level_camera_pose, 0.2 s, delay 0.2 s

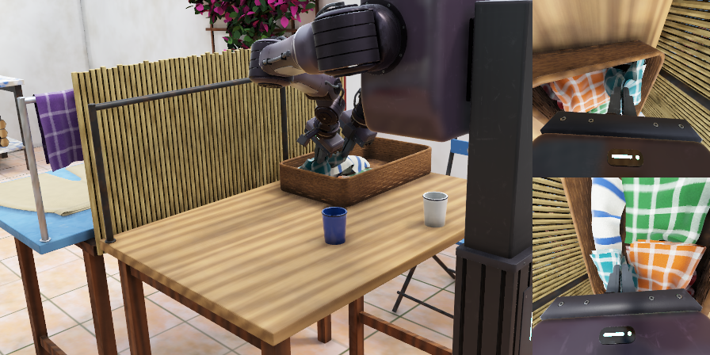R 207 474 1753, -35 84 41, 57 54 -62, 3. L 128 467 1681, -10 79 60, -57 -54 62, 3. Camera 583, -2 29 96, 100 5 0
R552618688465584541557554438003 L532617670490579560443446562003

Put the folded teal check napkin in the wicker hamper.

R558622685471590533561544434000 L537620666497585553439456566005
